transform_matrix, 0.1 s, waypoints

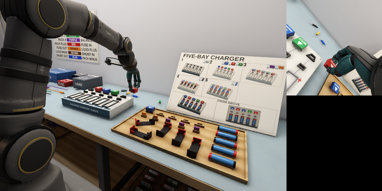R 552 66 925, 0 0 -100, 100 5 0, 21, tips 13 23 104, 17 56 105, 3 56 105. Base. Camera -40 -338 1130, 82 48 -32, 51 -86 3
matrix: -0.052 0.999 -0.002 0.552 0.999 0.052 0.000 0.066 0.000 -0.002 -1.000 0.925; gripper: 0.021; thumb: 0.013 0.023 0.104; index: 0.017 0.056 0.105; middle: 0.003 0.056 0.105
base: 0.000 0.000 0.000

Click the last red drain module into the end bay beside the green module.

matrix: 0.008 1.000 -0.002 0.554 1.000 -0.008 -0.003 0.111 -0.003 -0.002 -1.000 0.915; gripper: 0.006; thumb: 0.014 0.041 0.098; index: 0.017 0.043 0.101; middle: 0.003 0.049 0.102
base: 0.001 0.001 0.001
